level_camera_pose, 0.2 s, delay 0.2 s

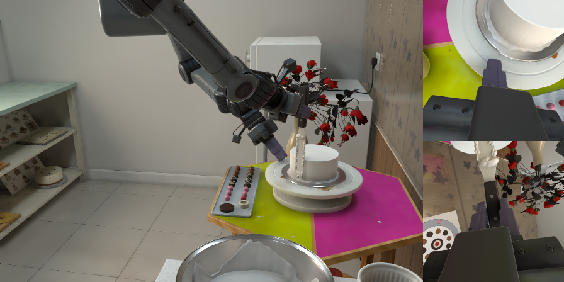R 226 279 998, 63 43 64, -71 0 70, 22. L 207 465 1155, 58 73 -37, -53 0 -85, 0. Base. Camera 553, -1 33 94, 100 3 0
R556570500563543564429500570022 L552616539558573463447500415000 B500500500

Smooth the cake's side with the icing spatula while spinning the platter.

R556570500563543564429500570016 L559617544561573470456500410000
